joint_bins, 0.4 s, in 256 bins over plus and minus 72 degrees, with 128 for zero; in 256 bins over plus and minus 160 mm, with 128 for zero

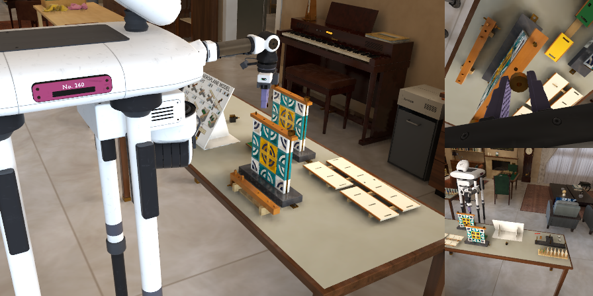R joints -71 111 93 73 69 93 -141, 744 324 316, 0 0 -100, 66 75 0, 24. Torso joints 681. Base. Camera -163 -996 883, 44 79 -43, 88 -48 2

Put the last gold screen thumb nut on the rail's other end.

131 125 133 116 129 127 116 0 128 128 128 128
